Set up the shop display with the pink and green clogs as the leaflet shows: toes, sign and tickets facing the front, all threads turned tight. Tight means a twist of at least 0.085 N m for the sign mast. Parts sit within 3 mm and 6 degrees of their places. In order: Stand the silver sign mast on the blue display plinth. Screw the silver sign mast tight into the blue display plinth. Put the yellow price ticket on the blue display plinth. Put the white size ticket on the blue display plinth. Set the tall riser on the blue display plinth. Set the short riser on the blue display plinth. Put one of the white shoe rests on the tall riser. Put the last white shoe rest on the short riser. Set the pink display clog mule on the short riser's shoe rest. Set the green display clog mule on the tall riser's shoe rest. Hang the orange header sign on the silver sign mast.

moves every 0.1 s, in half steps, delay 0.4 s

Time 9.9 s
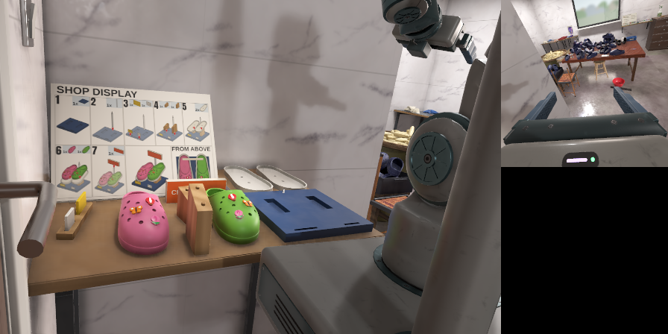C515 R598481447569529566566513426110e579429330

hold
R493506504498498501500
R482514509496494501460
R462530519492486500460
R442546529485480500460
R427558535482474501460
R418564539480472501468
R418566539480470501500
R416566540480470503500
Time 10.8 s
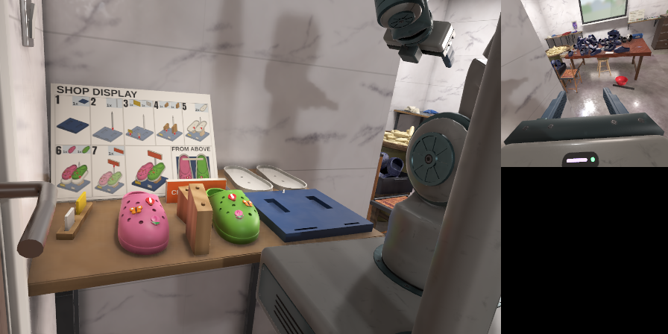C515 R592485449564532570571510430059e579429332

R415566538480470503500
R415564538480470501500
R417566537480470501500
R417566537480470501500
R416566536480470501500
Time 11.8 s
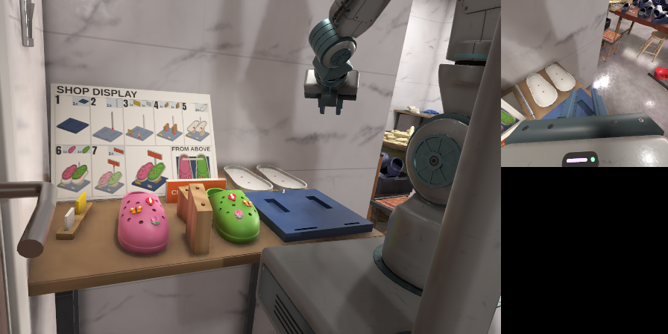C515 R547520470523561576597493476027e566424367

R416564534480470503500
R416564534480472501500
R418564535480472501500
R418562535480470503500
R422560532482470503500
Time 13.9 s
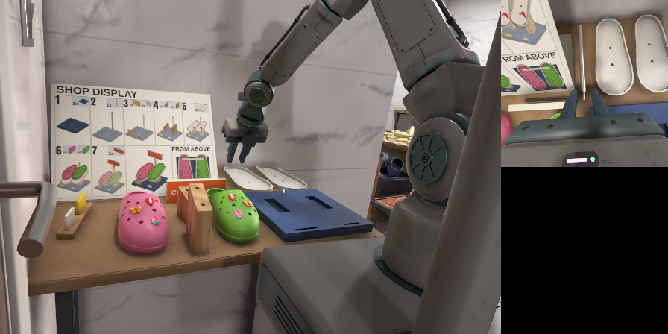C515 R495562491481588543591500541027e552449422

R494548508498500499500
R492546508
R492544510
R492542510
R493536512
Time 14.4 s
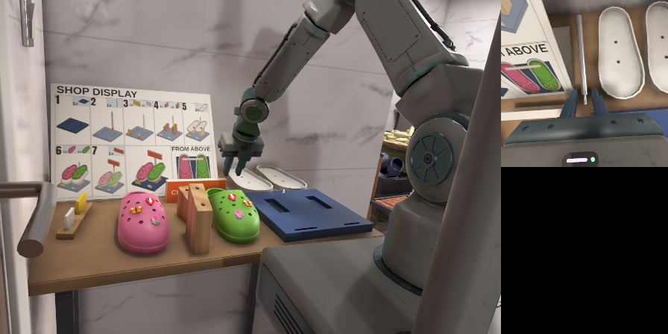C515 R493573493481589542592500540027e546455426

R495530514
R496522509
R498512507
R499504502
R499504502
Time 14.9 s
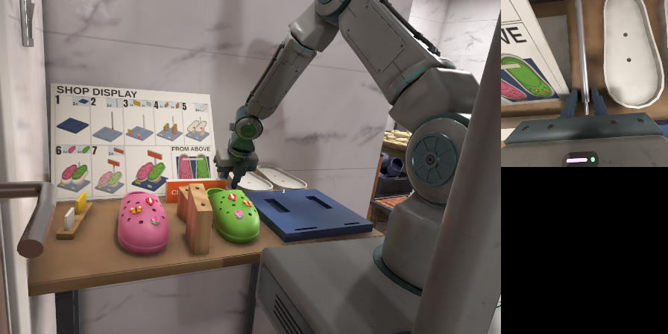C515 R491584496482589541592500540027e540463431

R499504502500500500474
hold
hold
hold
R501502502
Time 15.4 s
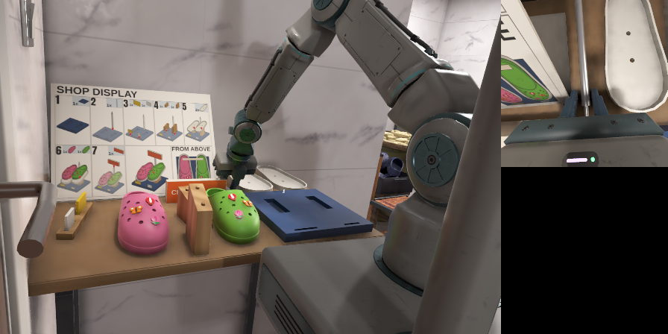C515 R490586496482589541592500540022e539466432

R501492502
R501478502
R504456501498502501500
R508440498494504502500
R520436497486508502500
R530436496478512502500
R540438493472514504500
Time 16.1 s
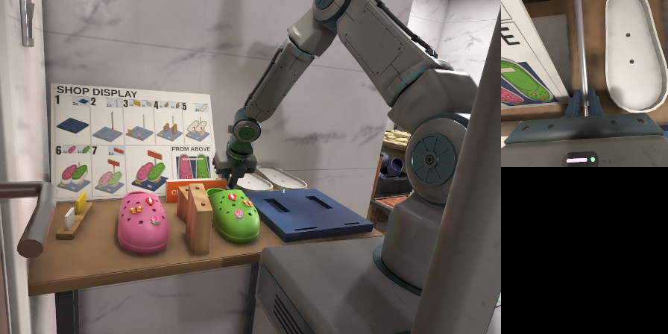C515 R490585497482590541592500540015e541465432

R541438491470514504500
R541440491468516505500
R539442491468516505500
R538444494468516505500
R538448494468516503500
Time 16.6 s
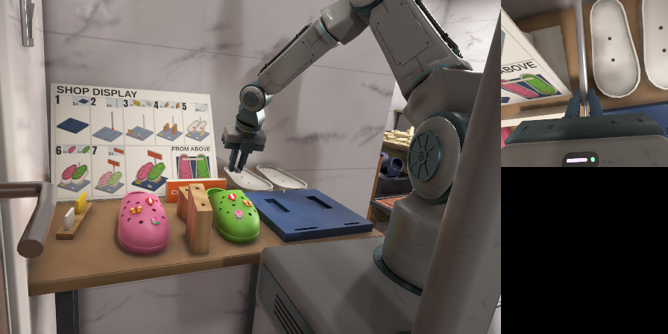C515 R496568496484595528595507532015e560460434

R536450496468516503500
R536452496468518503500
R534452497468518503500
R534452497468516503500
R534452497468516505500
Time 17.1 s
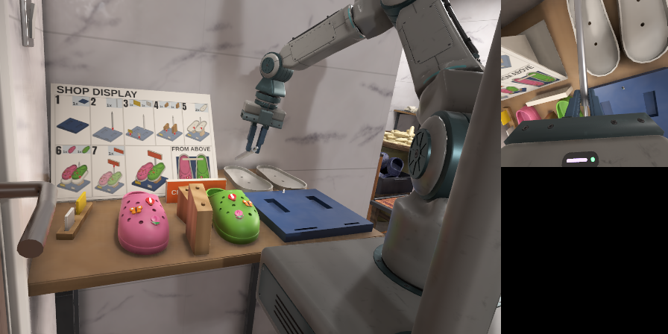C515 R507553493482598501597518514015e574461435

R534452497468516505500
R534454495468516503500
R530456496468516503500
R528460496468516503500
R526464497468516503500
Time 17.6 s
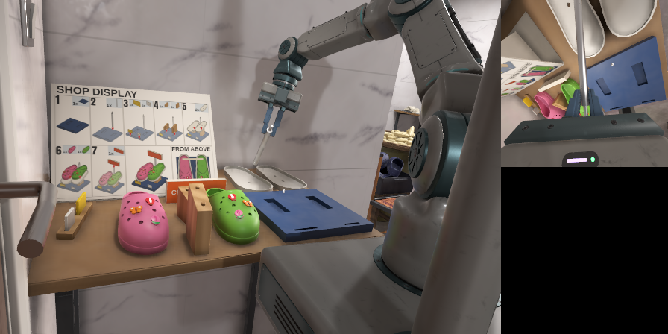C515 R516540492477594475597522493015e579465437

R522470498468516503500
R520474497468516503500
R517480495468516503500
R513486496470516504500
R511492495470516504500
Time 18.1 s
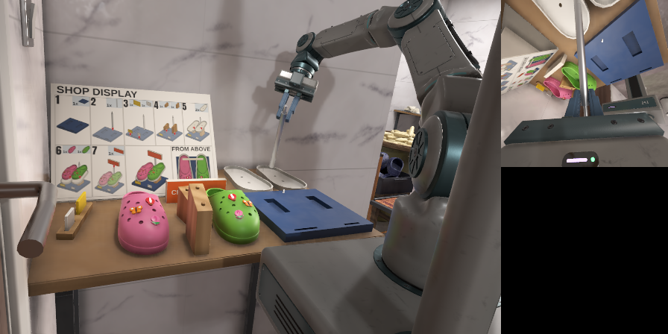C515 R525528491469582451594519472015e581471441

R509494495468516503500
R508496498468516503500
R508500498470516504500
R508508498476512503500
R505518496484508502500
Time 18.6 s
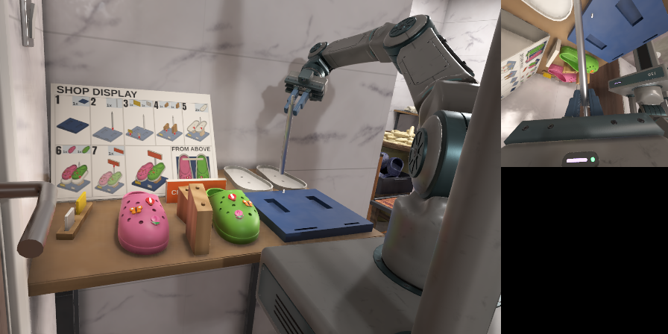C515 R529524490458564435588511454015e582480445

R499524498492504500500
R500522500
R500512500
R500504500
hold
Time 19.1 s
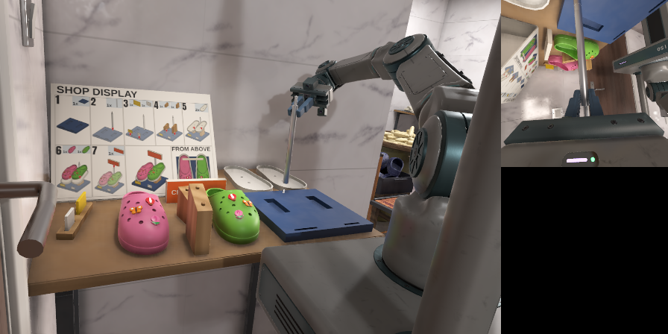C515 R531525490449546427582501442015e585488448

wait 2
R500500500499500502500
R500502500
R500506500499500502500
R500508500
R500508500
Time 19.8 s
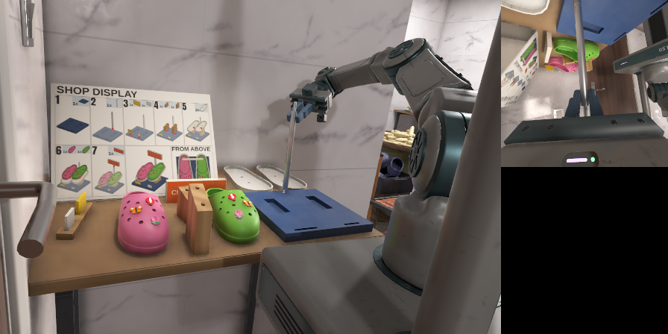C515 R531528490448545427581500442015e585489449

R502508499
R501508498
R500508500
R501500502
hold
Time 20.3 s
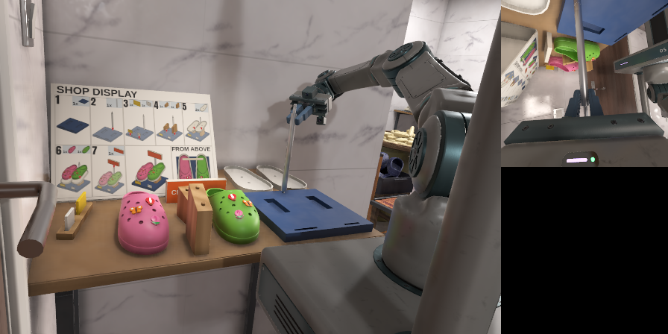C515 R531530490448544427581501442015e586491449

hold
hold
R498500501
hold
R498500501500500500519
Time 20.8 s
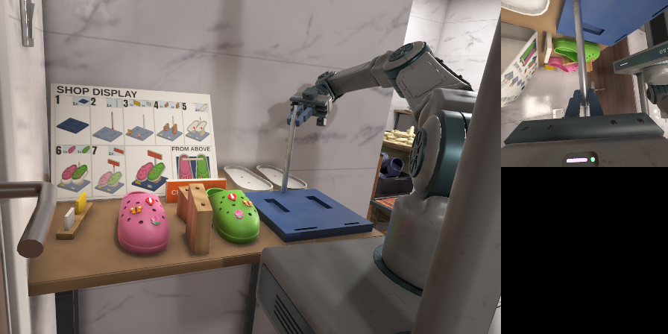C515 R531531489448544427582501442015e586491449

hold
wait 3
R501504502503500497500
R502510501509500493500
R502520501516500489500
R502528501523500485500
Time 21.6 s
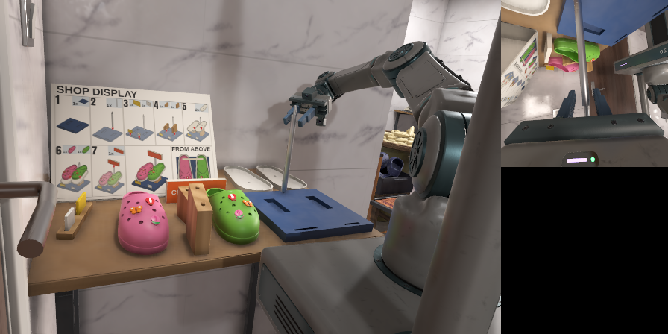C515 R531531490448544427582501442034e586491449

R502528501526500480500
R502520501530500479500
R502512501530500479500
R502506499530500479500
R500504500529500477500
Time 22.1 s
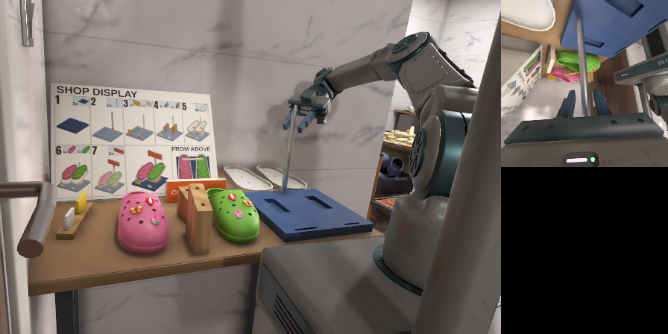C515 R531536490452558434582501442034e586486447

R500502500529500477500
R500502500530500479500
R502502499530500479500
R502500499530500479500
R500498500530500479500
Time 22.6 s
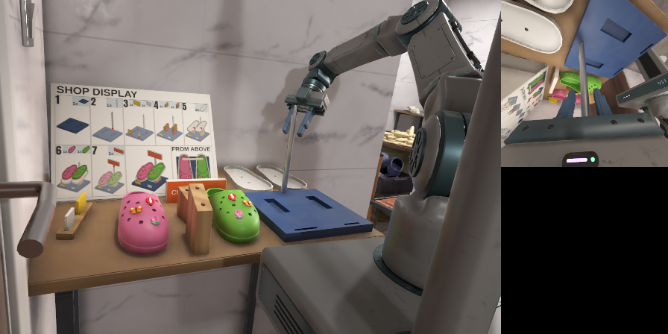C515 R531538490466581452582500442034e585471440

R500498500530500479500
R501498502530500479500
R501498502528500480500
R501496502526500480500
R500496500519500486500
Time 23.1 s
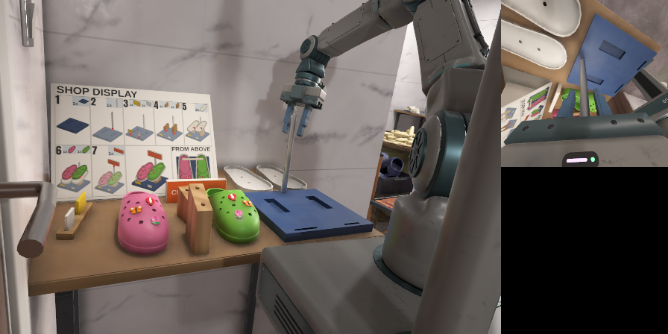C515 R531539490483596477581501442034e581457431

R500498500512500492500
R501500502505500496500
R500500500501500498500
hold
hold
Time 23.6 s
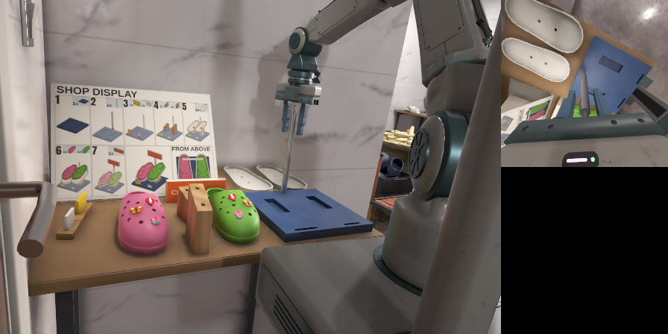C515 R531538490498600498581501442034e575447422

hold
R498500501500500500490
R498500499500500500476
hold
hold
hold
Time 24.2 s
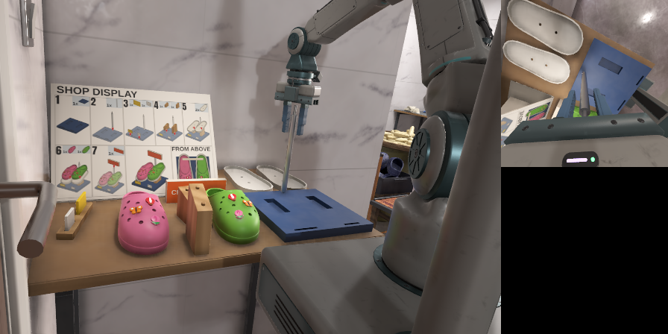C515 R531538490500600500581500442034e574446421

R499500498500500500494
hold
R499502498499506498500
R499502498499544498500
R499502498499584498500
R499502498499602498500
R499502498499602498500
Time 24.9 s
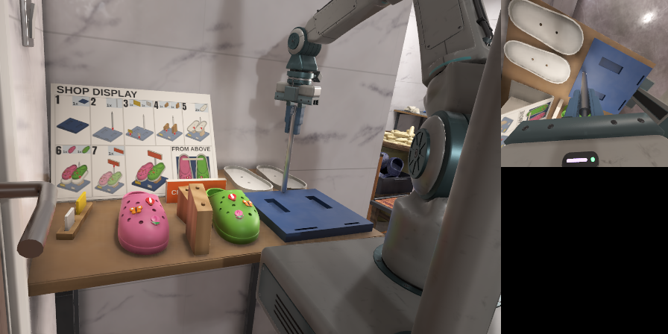C515 R531538490499600500581501441016e574446420

R500502500499578498500
R498502501499550498500
R498502501499538498500
R498502501499536498500
R498502501499536498500
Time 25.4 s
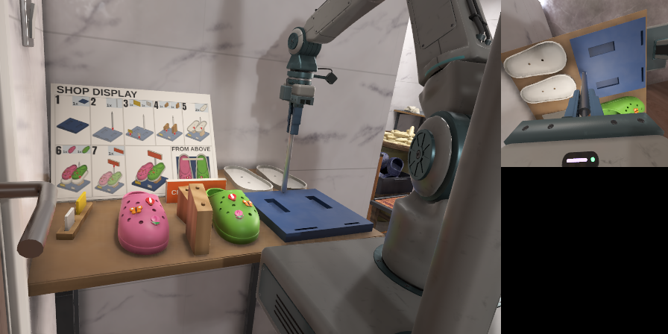C515 R531538490499600500518500402016e569444418

R498502501499540498500
R498502501499564498500
R500502500499590498500
R500500500499602498500
R501500502499606498500
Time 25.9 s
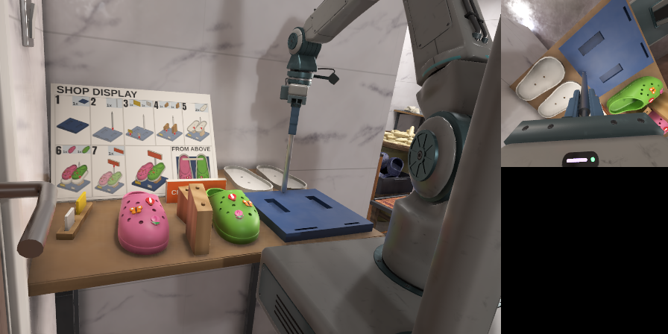C515 R531538490499600500482500402016e566444417

R501500502499606498500
R501500502499602498500
R501500502499578498500
R501500502499550498500
R501500502499538498500
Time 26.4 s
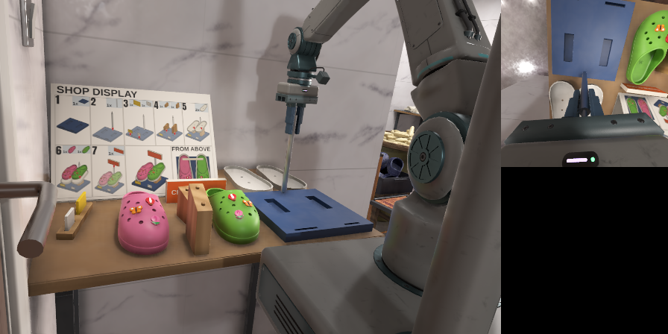C515 R531538490499600500414499449016e560443415

R501500502499536498500
R501500502499534498500
R502500501499538498500
R502500501499564498500
R502500501499590498500
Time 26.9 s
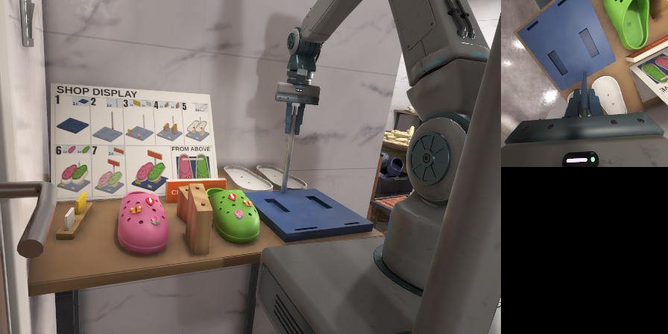C515 R531538490499600500400499505016e556442414

R502500501499604498500
R502500501499606498500
R504500501499606498500
R504500501499606496500
R504500501499606496500e479504498
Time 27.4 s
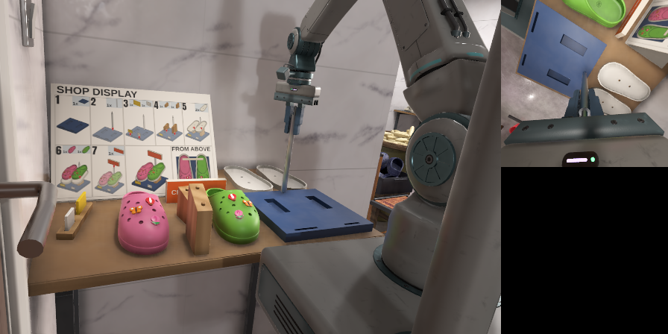C515 R531538490499600500420499560016e552442413

R504498501499606498500
R504498499499606498500
R504498499499606498500
R503498497499606498500
R503498497499598498500
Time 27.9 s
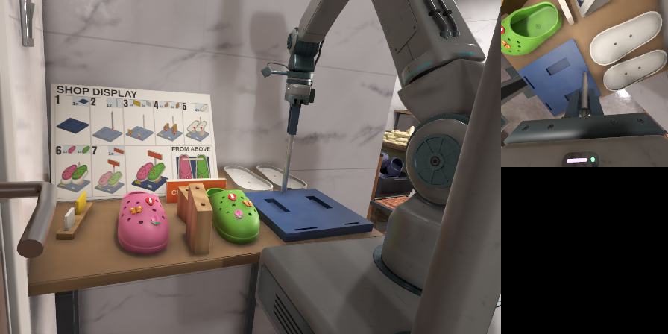C515 R531539490499600500505500600016e546443411

R503498497499562498500
R501498498499524498500
hold
hold
R503498495499498498510
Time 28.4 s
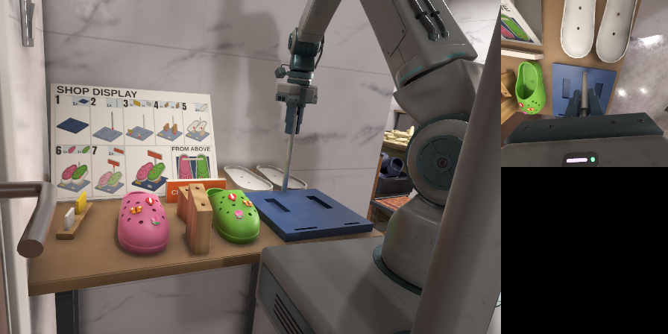C515 R531539491499600500583501556016e539444410

R504496493499490498508
R503498495499452498500
R500500500499412498500
R501502502498392501500
R500500500498390501500
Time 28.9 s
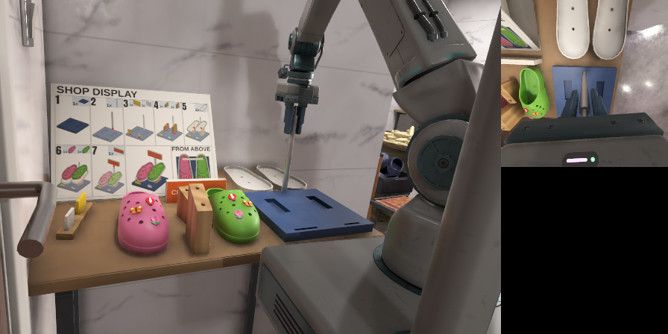C515 R531538490499600500585500552026e538445410

R500500500500390500500
R499500498500388500500
R500500500500388500500
R500500500500390500500
R500500500500390500500
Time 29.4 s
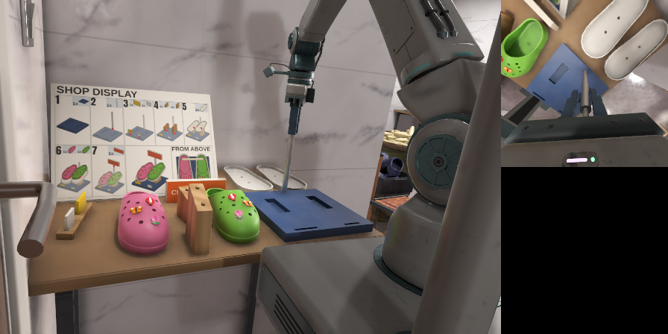C515 R531538490500600500518500598024e543443411

R500500500498390501500
R500500500498390501500
R500500500500390500500
R500500500500388500500
R500500500500388500500
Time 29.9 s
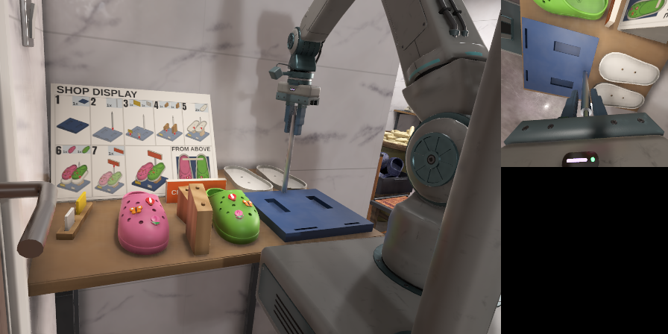C515 R531538490500600502425499566024e550442412

R500500500500390500500
R499500498500390500500
R499500498500390500500
R500500500500390500500
R500500500500390500500
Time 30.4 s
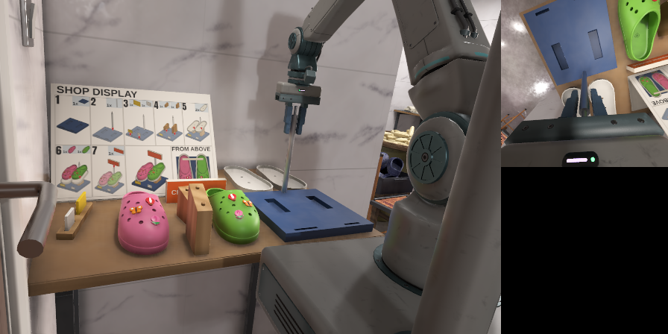C515 R531538490499600502405499469024e557442414

R498500501500394500500
R500500500500504500500
hold
hold
hold
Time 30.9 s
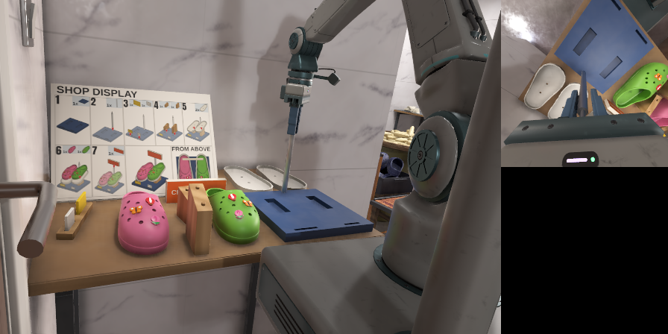C515 R531538490498600501476500403024e564443416

hold
R501500504499492498507
R502502506499476498500
R504504505499444498500
R502502501499414498500
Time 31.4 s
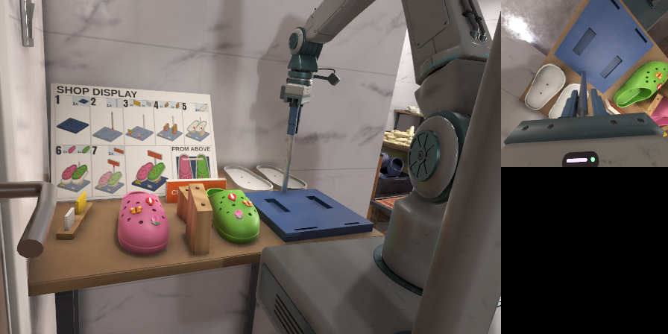C515 R531538490498600501465500406024e564443416

R500498500500402500500
R498498501500400500500
R500500500500398500500
R500502500500404500500
R500500500500440500500
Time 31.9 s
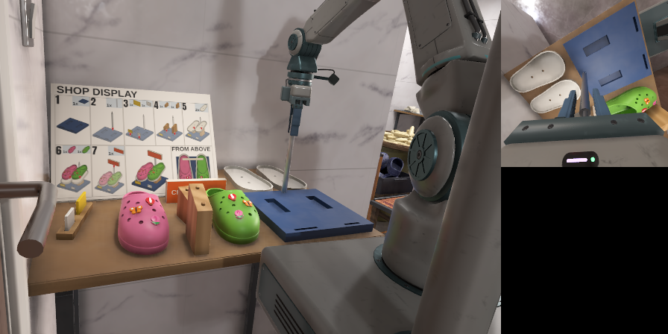C515 R532539490500600500512500401031e566444418

R500498500500478500500
hold
R500500500500500500479
hold
hold
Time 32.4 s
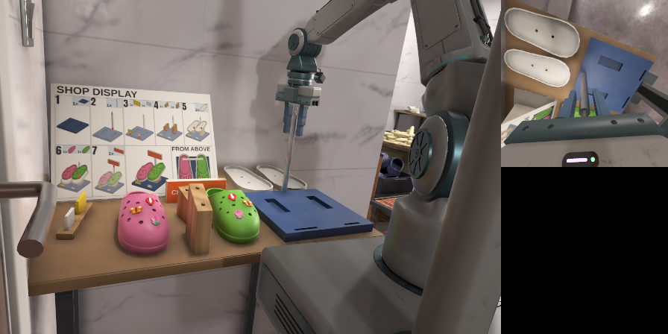C515 R532539491500600501576501435031e572445420

hold
R499500498500508500500
R499500498500546500494
R500500500500586500500
R500500500500604500500
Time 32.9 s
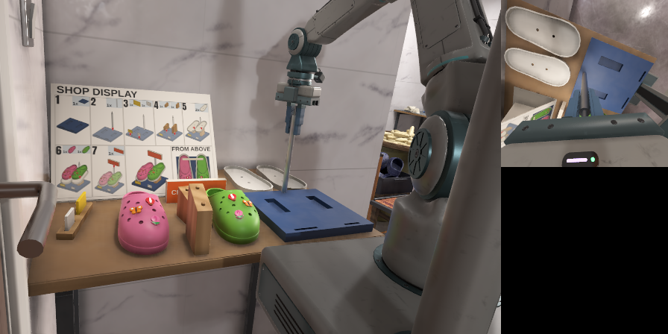C515 R532539491500600501576501435016e572445420

R500500500500608500500
R500500500500608500500
R500500500500608500500
R500500500500608500500
R501500502500610500500
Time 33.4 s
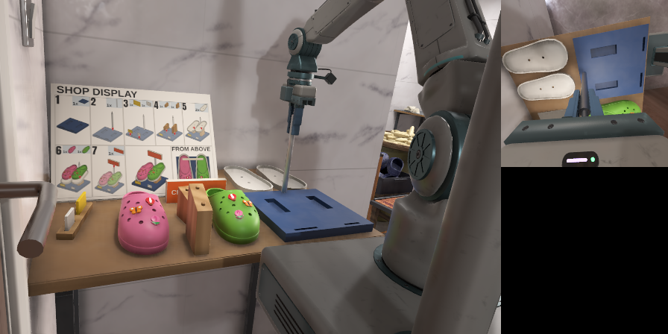C515 R532539490500600500524501403016e568444418

R501500502500610500500
R501500502502608499500
R501500502502608499500
R501498504502608499500
R503498503502608499500
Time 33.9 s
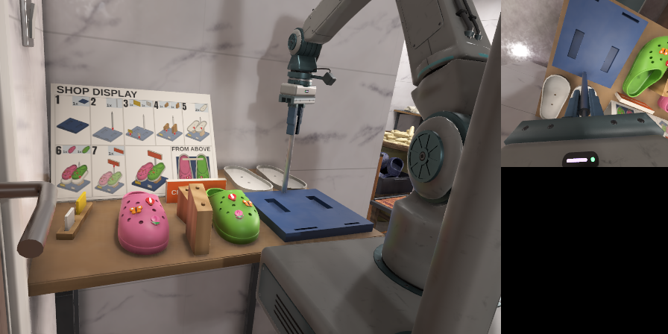C515 R532539490499600500430499428016e561443416

R503498503501608498500
R503498503501608498500
R502498501501608498500e482500495
R504498501499610498500
R504498501499610498500
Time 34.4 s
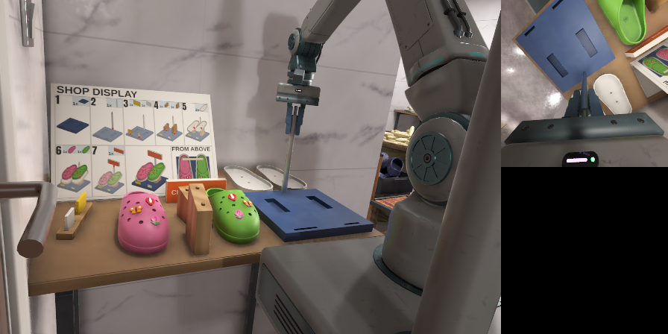C515 R531539490499600500402499520016e554443414

R502498499499608498500
R501498498499608498500
R503498497499608498500
R503498497499608498500
R503498497499608498500
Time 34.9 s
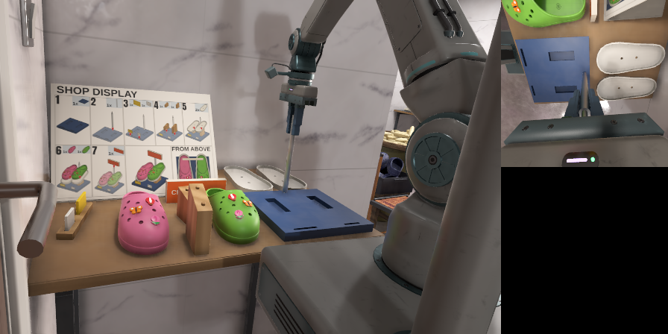C515 R531539491499600500465499594016e548443412

R501498498499608498500
R501498496499608498500
R501496496499602498500
R501498496499564498500
hold
